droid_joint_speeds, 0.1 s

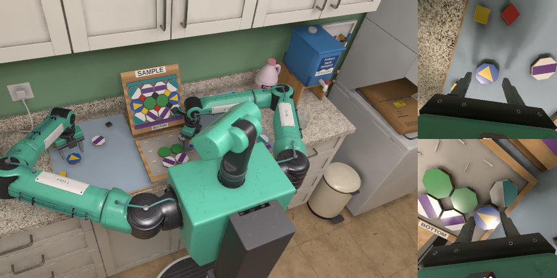R joints 87 32 -96 109 -95 84 -147, 521 -85 59, 0 0 -100, 71 -70 0, 55. L joints 101 57 -116 91 96 -73 46, 619 407 56, 0 0 -100, 26 -97 0, 68. Torso joints 652. Base. Camera -412 373 1207, 59 -35 -73, -41 -91 11

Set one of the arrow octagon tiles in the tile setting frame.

[-0.06, -0.01, -0.03, -0.04, -0.06, -0.05, -0.02, 0.58, -0.10, -0.01, -0.01, -0.03, -0.04, 0.08, 0.00, 0.38, -0.001, 0.000, 0.000, 0.00]
